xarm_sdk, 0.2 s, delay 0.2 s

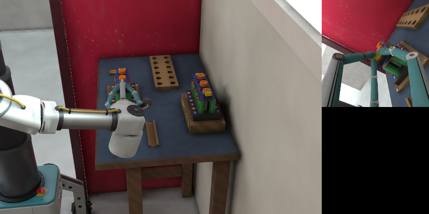R 432 -108 105, 3 100 1, 0 1 -100, 9, tips 0 -6 198, 13 4 199, -13 4 199. Camera 410 -1320 804, 10 83 -55, 99 -12 -1
arm.set_servo_cartesian([431.7, -107.8, 105.4, -89.2, -0.1, -1.6])
arm.set_gripper_position(45)
arm.move_thumb(0.0, -5.6, 198.1)
arm.move_index(12.8, 4.4, 199.3)
arm.move_middle(-13.4, 4.1, 199.0)

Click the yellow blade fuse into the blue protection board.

arm.set_servo_cartesian([431.6, -108.4, 97.6, -89.3, -0.1, -1.6])
arm.set_gripper_position(83)
arm.move_thumb(0.0, 12.3, 190.6)
arm.move_index(-15.2, -6.6, 187.3)
arm.move_middle(14.7, -7.0, 187.0)
